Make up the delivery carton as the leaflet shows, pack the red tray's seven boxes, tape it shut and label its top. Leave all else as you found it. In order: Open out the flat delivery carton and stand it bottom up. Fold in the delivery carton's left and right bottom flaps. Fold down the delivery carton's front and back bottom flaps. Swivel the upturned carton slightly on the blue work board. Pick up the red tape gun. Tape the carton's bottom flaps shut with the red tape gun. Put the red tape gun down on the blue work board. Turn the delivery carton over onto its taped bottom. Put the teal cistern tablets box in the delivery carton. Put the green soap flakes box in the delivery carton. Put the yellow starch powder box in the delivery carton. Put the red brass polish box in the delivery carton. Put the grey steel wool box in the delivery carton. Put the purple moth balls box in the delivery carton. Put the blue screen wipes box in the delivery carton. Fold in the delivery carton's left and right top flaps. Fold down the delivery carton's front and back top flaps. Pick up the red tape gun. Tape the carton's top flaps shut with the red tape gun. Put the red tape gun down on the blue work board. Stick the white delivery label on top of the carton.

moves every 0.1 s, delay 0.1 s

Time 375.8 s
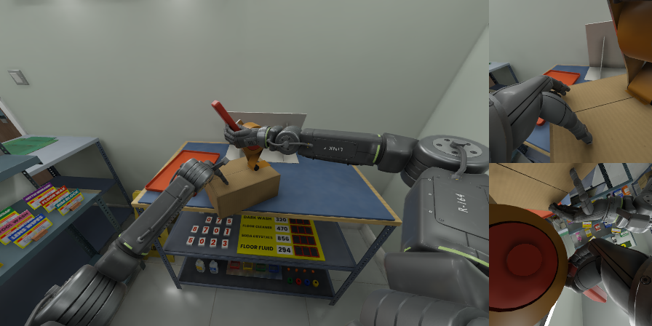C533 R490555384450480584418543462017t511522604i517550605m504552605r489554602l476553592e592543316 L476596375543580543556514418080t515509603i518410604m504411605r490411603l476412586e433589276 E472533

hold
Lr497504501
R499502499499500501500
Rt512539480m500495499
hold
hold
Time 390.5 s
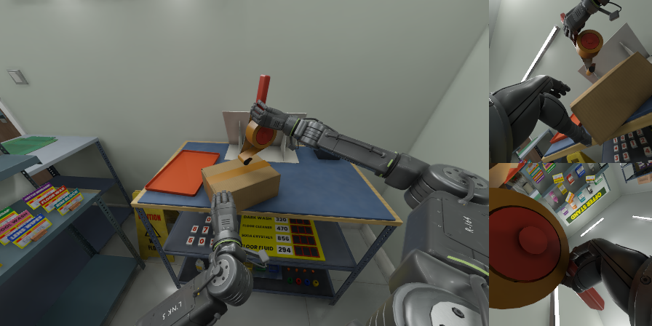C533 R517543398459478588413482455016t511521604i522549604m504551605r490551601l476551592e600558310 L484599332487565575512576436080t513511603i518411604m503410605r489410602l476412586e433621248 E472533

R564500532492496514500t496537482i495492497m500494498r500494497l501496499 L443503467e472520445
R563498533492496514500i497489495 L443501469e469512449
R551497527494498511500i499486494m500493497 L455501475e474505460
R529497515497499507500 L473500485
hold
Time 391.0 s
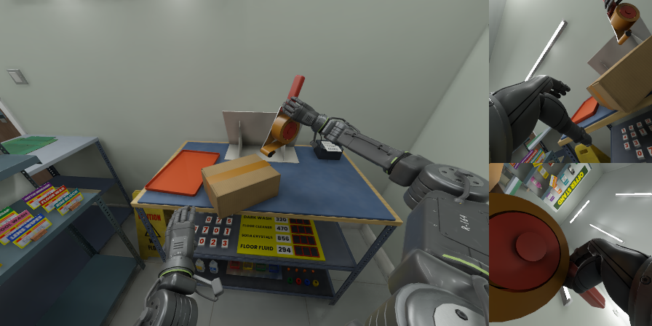C533 R542543411457481588421462453016t510522604i519550605m504551605r490551601l476551592e598559312 L463600320487564575512576437080t513511603i518411604m503410605r489410602l476412586e421626228 E472533

Rt497536483i498488495r501494498l503495499
hold
hold
hold
hold
R498496498
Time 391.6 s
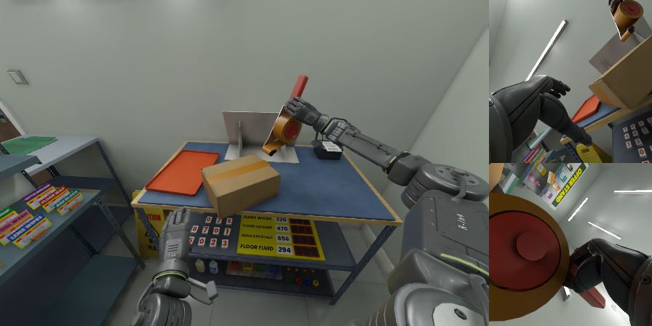C533 R542543412458480588421461453016t510522604i518551605m504552605r490551601l477551592e598559312 L462600320486564575512577437080t513511603i518411604m503410605r489410602l476412586e420626227 E472533

Rt498536483i499487495
hold
R498498497
hold
hold
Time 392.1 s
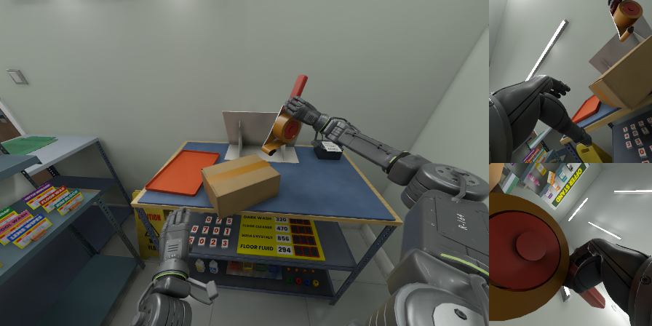C533 R542543412458480588421461453016t511522604i518551605m504552605r490551601l477551592e598559312 L462600320486564575512577437080t513511603i518411604m503410605r489410602l476412586e420626227 E472533

Rt499536483l503496498
hold
hold
Rt499536483l502498499
hold
hold
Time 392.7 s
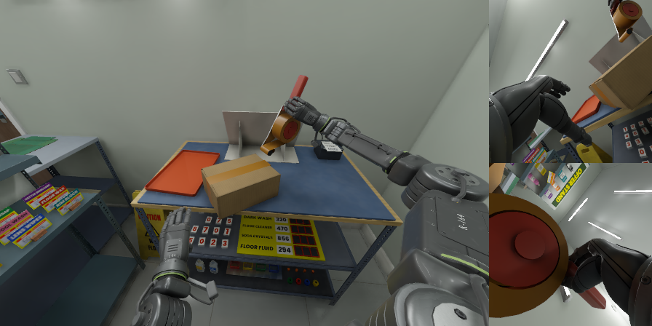C533 R542543412458480588421461453017t511522604i519551605m504551605r490551601l478551591e598559312 L462600320486564575512577437080t513511603i518411604m503410605r489410602l476412586e420626227 E472533

hold
Rt500536483l502499499
hold
hold
Rl501500500e498507502 Le501500501
Re497512501
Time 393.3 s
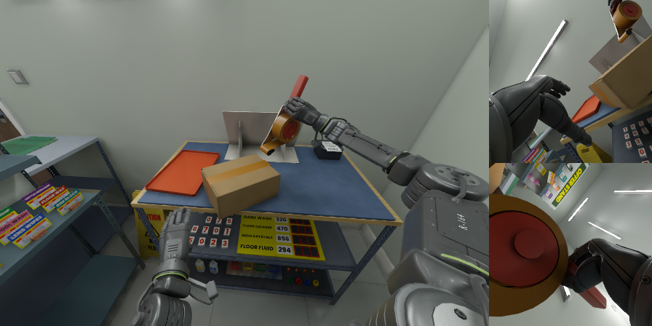C533 R542543411458480588421461453016t512523604i519551605m504552605r490551601l478552591e598559312 L462600320486564575512577437080t513511603i518411604m503410605r489410602l476412586e420626227 E472533

Re497516502
Re496517502 Le500500501
Re496518501
Rt501536483r500494497l500499500e495518502
Re493521503
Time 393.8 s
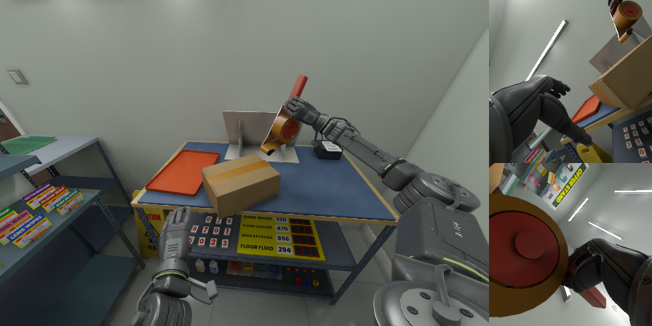C533 R541543411457481588421461453016t512523604i519551605m504552605r490552601l478552591e597567312 L462600320486564575512577437080t513511603i518411604m503410605r489410602l476412586e420626227 E472533

Re491523504
Re490524503
Re488524505
Re485525506
Re482526506
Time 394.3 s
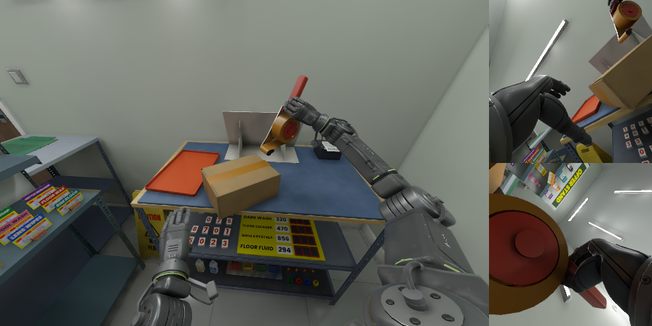C533 R541543412457480588421461453016t512523604i519551605m504552605r490552600l478552591e593577314 L462600320486564575512577437080t513511603i518411604m503410605r489410602l476412586e420626227 E472533

Re479526507
Re476525508
Re475522508
hold
R500498498t502536483m500493498r501495498l501498500
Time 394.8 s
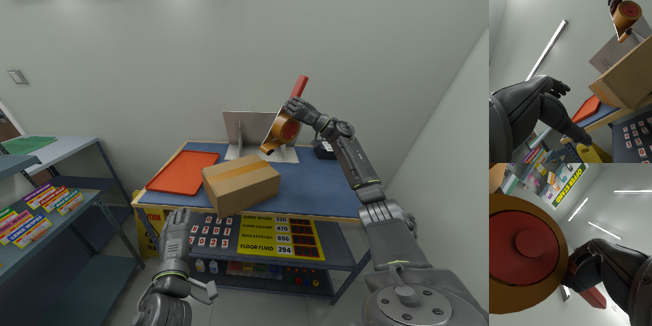C533 R542543412458480588421461453016t512523604i519551605m504552605r490552600l478552591e584587316 L462600320486564575512577437080t513511603i518411604m503410605r489410602l476412586e421626227 E472533

hold
hold
hold
hold
hold
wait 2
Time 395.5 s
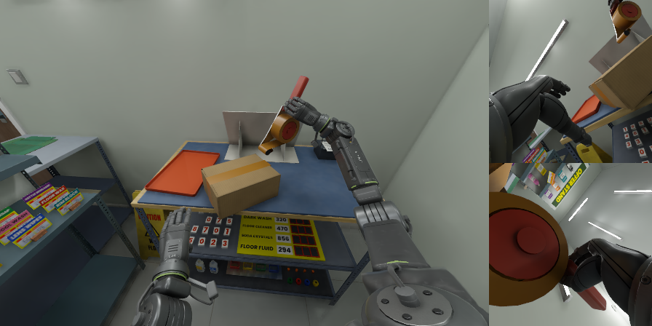C533 R542543412458480588421461453016t513524604i519552605m503553606r490552600l478552591e584588316 L463600320486564575512577437080t513511603i518411604m503410605r489410602l476412586e421626227 E472533

R523504488499509503500
R546509477499519505500e529526462
R562513469498525507500i498484494m501492497r500495498l501498499
R566512467499527508500
R565513469499527508500
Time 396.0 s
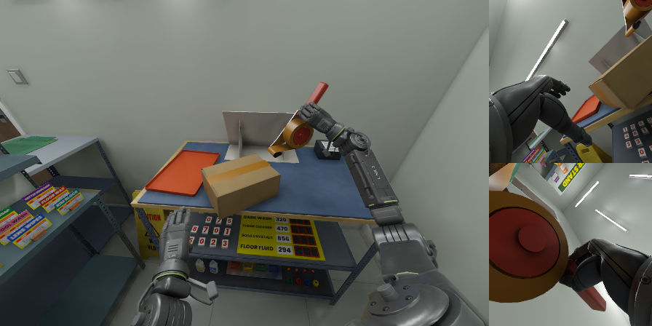C533 R561548404483480597415454476016t514524604i518553605m504553606r490552600l478551591e595597301 L462600320486564575512577437080t513511603i518411604m503410605r489410602l476412586e420626227 E472533

R565513470499528507500
R566514470498528507500
R567513469498528508500
R567513469499528508500
R567513470499528508500
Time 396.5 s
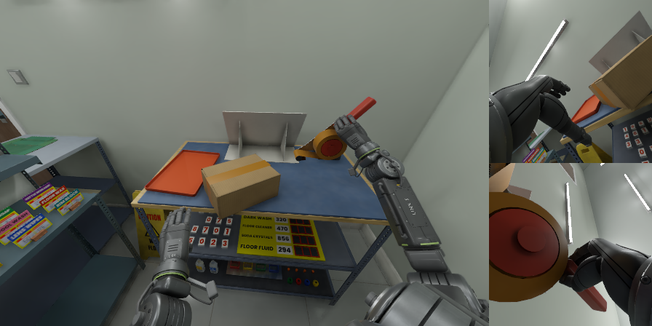C533 R589554392522483596417445510016t514524604i518553605m504553606r490552600l478551591e601604283 L462600320487564575512577437080t513511603i518411604m503410605r489410602l476412586e420626227 E472533

R566514471499528508500
R566514471499528508500
R567514471499528508500
R567514471498528508500
R567514471498528508500e507495480
